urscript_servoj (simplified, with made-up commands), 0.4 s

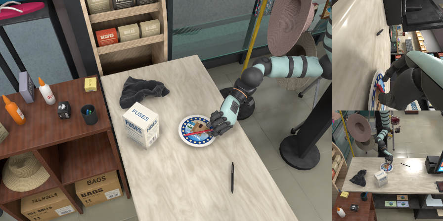R joints 22 -22 117 -53 -26 -48, 382 71 27, 74 -13 -66, 34 92 21, 12, tips 15 27 124, 22 65 126, 5 44 74, -11 40 66, -27 38 59. Torso joints 228. Base. Camera 715 557 866, -20 -58 -79, -95 32 0
servoj([0.3829, -0.3857, 2.0432, -0.9252, -0.4614, -0.8345])
rq_move(222)
set_thumb([0.015, 0.027, 0.124])
set_index([0.022, 0.065, 0.126])
set_middle([0.005, 0.044, 0.074])
set_ring([-0.011, 0.040, 0.066])
set_little([-0.027, 0.038, 0.059])
set_torso([0.228])
set_base([0.000, 0.000, 0.0000])

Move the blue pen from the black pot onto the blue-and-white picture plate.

servoj([0.3898, -0.3261, 2.1272, -0.9904, -0.5495, -0.7183])
rq_move(221)
